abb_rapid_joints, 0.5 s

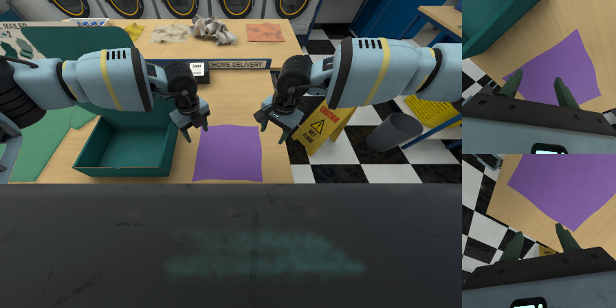R joints 114 34 -108 106 -88 74 -66, 454 -143 136, 0 0 -100, 69 72 0, 65. L joints 108 30 -104 99 -92 77 -68, 474 123 114, 0 0 -100, 68 -73 0, 64. Torso joints 477. Base. Head 0 60. Camera 131 0 560, 50 0 -87, 0 -100 0
T_ROB_R: MoveAbsJ [114.2,33.8,-108.5,105.5,-87.6,74.3,-66.0], vmax, fine, tool0;
T_ROB_R: g_MoveTo 64.9;
T_ROB_L: MoveAbsJ [107.5,29.6,-103.7,98.7,-91.5,76.9,-68.0], vmax, fine, tool0;
T_ROB_L: g_MoveTo 64.3;
Set_torso [476.7];
Set_base [0.0,0.0,0.0];
Set_head [-0.1,60.1];

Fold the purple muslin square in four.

T_ROB_R: MoveAbsJ [110.5,28.3,-108.5,95.4,-88.4,72.7,-49.4], vmax, fine, tool0;
T_ROB_R: g_MoveTo 50.9;
T_ROB_L: MoveAbsJ [105.3,26.6,-103.8,91.7,-91.8,75.9,-51.0], vmax, fine, tool0;
T_ROB_L: g_MoveTo 51.2;
Set_base [0.0,0.1,0.0];
Set_head [-0.1,60.0];
